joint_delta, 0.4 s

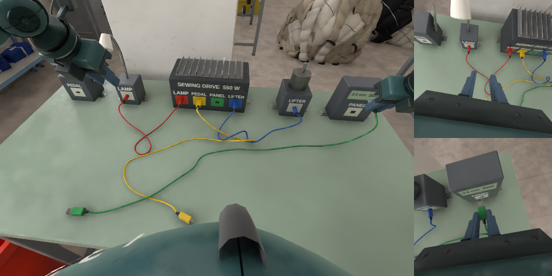R joints 71 63 -66 91 68 -70 26, 581 -389 931, 49 0 -87, 0 -100 0, 16. L joints 77 68 -62 115 74 -82 38, 500 299 1012, 51 -7 -86, -13 -99 0, 30. Torso joints 350. Base. Head 7 48. Camera 107 10 1276, 66 8 -74, 12 -99 0

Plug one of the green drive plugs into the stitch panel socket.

R465483462462480581497484 L501500500500501499500500 B500500500
